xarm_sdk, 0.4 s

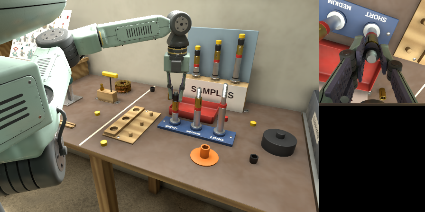R 753 -54 895, 0 0 -100, -32 95 0, 22. Base. Camera 66 -329 1236, 79 39 -47, 44 -90 -1
arm.set_servo_cartesian([752.8, -54.1, 894.5, 179.7, -0.1, -161.6])
arm.set_gripper_position(153)
base.move(0.0, 0.0, 0.0)

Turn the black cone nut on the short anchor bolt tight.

arm.set_servo_cartesian([752.8, -55.1, 890.9, 180.1, -0.3, -215.1])
arm.set_gripper_position(0)
